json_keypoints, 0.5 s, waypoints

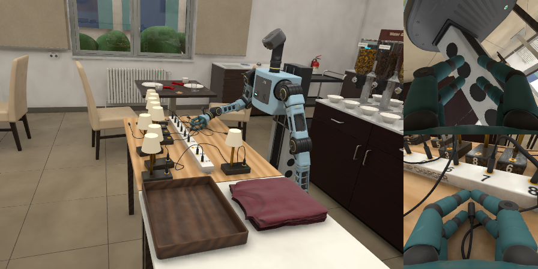R 472 -199 827, 84 44 -32, 46 -89 0, 0, tips 18 -8 131, 19 7 132, -19 14 132, -19 -12 132. L -27 223 473, -10 -77 -63, 66 -53 53, 17, tips 19 17 131, 19 -17 131, -19 -16 131, -19 17 131. Base. Camera 966 1540 1465, -29 -89 -36, -96 28 7
{"right": {"points": [371.5, -251.2, 865.7, 467.5, -189.7, 827.2, 476.8, -207.4, 827.2], "thumb": [18.4, -7.8, 131.4], "index": [18.6, 7.1, 131.7], "middle": [-18.6, 14.5, 132.4], "ring": [-18.6, -11.9, 132.0]}, "left": {"points": [-14.7, 315.5, 548.7, -14.3, 213.7, 482.6, -39.0, 233.2, 462.8], "thumb": [18.6, 16.8, 131.2], "index": [18.6, -16.6, 131.1], "middle": [-18.6, -16.4, 131.0], "ring": [-18.6, 16.7, 131.1]}, "base": [0.0, 0.0, 0.000]}

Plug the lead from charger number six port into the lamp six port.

{"right": {"points": [371.2, -251.1, 899.0, 466.1, -187.7, 860.0, 477.2, -208.8, 860.0], "thumb": [18.4, -9.9, 131.1], "index": [18.6, 10.3, 130.5], "middle": [-18.6, 6.0, 130.1], "ring": [-18.6, -8.3, 130.2]}, "left": {"points": [-14.4, 315.4, 548.9, -13.9, 213.4, 482.9, -38.9, 233.2, 462.8], "thumb": [18.6, 16.4, 130.7], "index": [18.6, -17.2, 130.6], "middle": [-18.6, -16.8, 131.1], "ring": [-18.6, 16.5, 131.1]}, "base": [0.2, 0.1, 0.000]}
